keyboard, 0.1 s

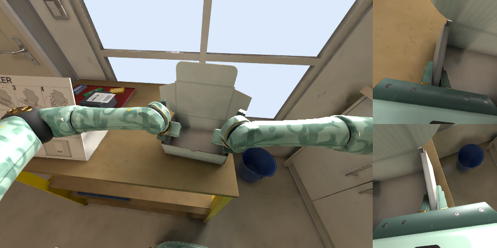R 156 424 301, 11 86 49, 97 0 -22, 9. L -68 428 350, 11 88 46, 97 0 -23, 13. Base. Camera 1251, 0 72 69, 100 0 0

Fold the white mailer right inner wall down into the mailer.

R> x5
